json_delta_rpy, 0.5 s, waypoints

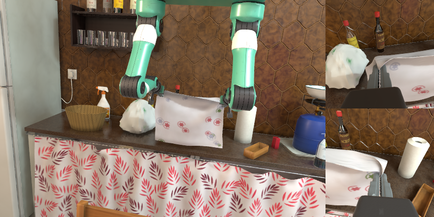R 279 -181 315, 90 7 -42, 7 -100 0, 2. L 279 182 337, 91 -6 -42, -7 -100 0, 2. Base. Camera -1062 -76 602, 95 17 -25, 19 -98 7

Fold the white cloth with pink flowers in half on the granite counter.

{"right": {"position": {"x": -33.7, "y": -0.6, "z": -14.6}, "rotation": {"roll": -0.6, "pitch": 8.5, "yaw": 0.0}, "grip": 0.01}, "left": {"position": {"x": -32.5, "y": 0.1, "z": -8.0}, "rotation": {"roll": 0.1, "pitch": 6.1, "yaw": -0.7}, "grip": 0.00}}
